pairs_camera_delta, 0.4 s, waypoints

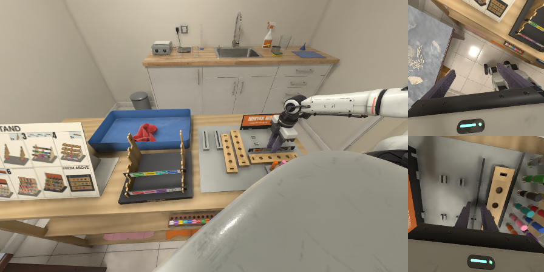R 345 64 695, 0 70 71, 7 71 -70, 30. L -450 192 146, 0 71 71, 80 -43 43, 128. Base. Head -37 45. Camera 562, 0 -71 -71

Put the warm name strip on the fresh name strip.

R: position x=+0 y=+0 z=+0 rotation rx=-0.1 ry=+0.1 rz=+0.1 grip=-30 | base forward=+0 left=+0 turn_left=+0.0
